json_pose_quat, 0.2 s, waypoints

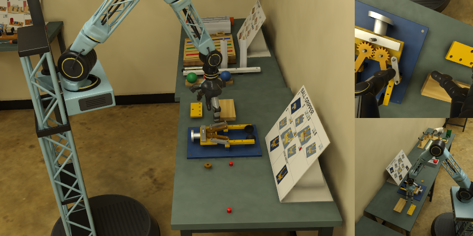R 606 -147 95, 0 0 -100, 9 100 0, 82, tips 0 -55 176, 30 124 157, 0 51 178, -30 121 160. Camera -23 -1739 1113, 24 82 -52, 95 -32 -7
{"arm": {"position": [0.606, -0.147, 0.095], "rotation": [0.000, -0.047, -0.999, -0.001], "gripper": 0.082, "thumb": [0.000, -0.055, 0.176], "index": [0.030, 0.124, 0.157], "middle": [0.000, 0.051, 0.178], "ring": [-0.030, 0.121, 0.160]}}

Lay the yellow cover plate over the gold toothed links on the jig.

{"arm": {"position": [0.604, -0.135, 0.095], "rotation": [0.000, -0.056, -0.998, -0.001], "gripper": 0.102, "thumb": [0.000, -0.066, 0.175], "index": [0.030, 0.125, 0.157], "middle": [0.000, 0.063, 0.178], "ring": [-0.030, 0.126, 0.156]}}
